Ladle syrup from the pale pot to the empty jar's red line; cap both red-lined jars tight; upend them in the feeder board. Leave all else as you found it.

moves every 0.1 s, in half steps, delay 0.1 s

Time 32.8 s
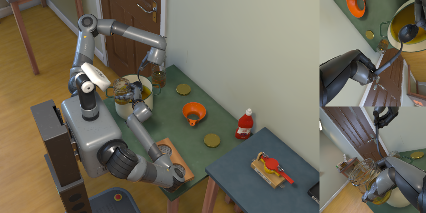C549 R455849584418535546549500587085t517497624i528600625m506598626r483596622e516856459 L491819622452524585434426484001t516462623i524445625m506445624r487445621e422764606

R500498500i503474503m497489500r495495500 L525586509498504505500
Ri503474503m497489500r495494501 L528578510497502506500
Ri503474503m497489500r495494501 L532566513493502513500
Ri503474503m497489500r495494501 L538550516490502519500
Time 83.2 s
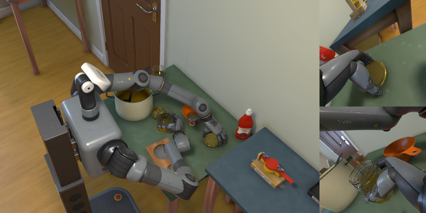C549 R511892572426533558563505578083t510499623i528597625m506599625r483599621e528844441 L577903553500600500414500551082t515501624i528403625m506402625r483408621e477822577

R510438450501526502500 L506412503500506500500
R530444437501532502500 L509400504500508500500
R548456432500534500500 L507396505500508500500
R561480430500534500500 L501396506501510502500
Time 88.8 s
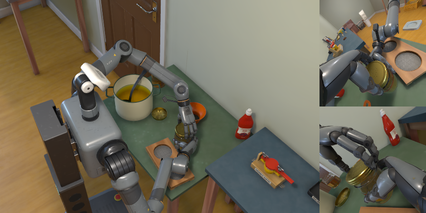C549 R535894545463533587592506538083t511499624i528597625m506599625r483599621e489868415 L537877549498600500463499593082t516502624i528404625m506403625r483408621e457801603

L500502500497602499500
L500502500497602499500
L501500502498602501500t503452495i498529500r500501500
L501500502500602500500
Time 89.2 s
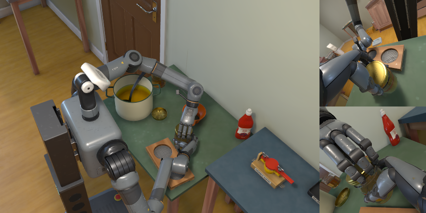C549 R535894545463533587592506538083t511499624i528597625m506599625r483599621e488868415 L537877548499600499535501594082t516502624i528404625m506403625r483408621e470807592

L501502502500602500500
L501502502498602501500
L501500502498602501500
L499500503500602500500
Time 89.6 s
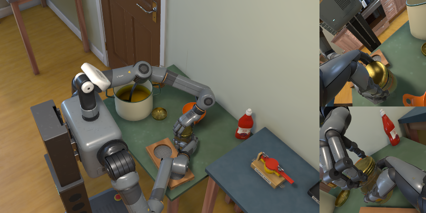C549 R535894545463533587592506538083t512499624i528597625m506599625r483599621e489868415 L537877548499600499590501544082t514501624i528403625m506402624r483409621e482808574

L500502504500602500500
L500502504498600501500
L499502503498600501500
Rt504547495i498474501 L497502504498602501500t508453495
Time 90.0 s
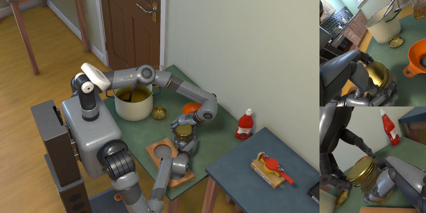C549 R535894545462533587592507538083t512499624i528597625m506599625r483599621e489868415 L537877548499600499596500471082t512501624i528404625m506402624r483409621e486802565

L498502505498602501500
L498502505498600501500
L498502505498600501500
L499502507500602500500t508452495
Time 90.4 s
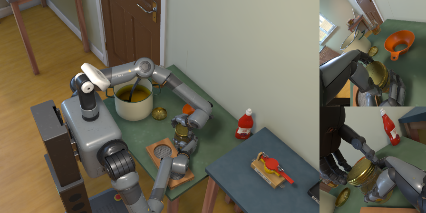C549 R534894545462533587592507538083t512499624i528598625m506600625r483599621e489868415 L537878548499600499550499413082t513502624i528404625m506402624r483409621e484791567

L499500507500602500500
L498500505500600500500
L498502505498600501500
Rt504545495i498472501m500485499r501492501 L498502505498596501500t503452495
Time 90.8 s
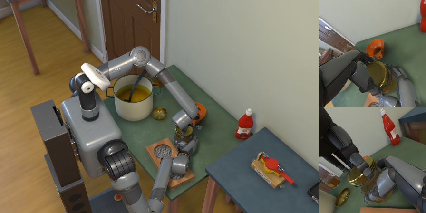C549 R535894546462533587592507538083t511500624i528598625m506600625r483600621e489868415 L537878548499600499476499403082t516502624i528404625m506403625r483409621e479780573

L498500505497584499500
L499500503499568498500
L499500503499554498500
L499500503497546499500
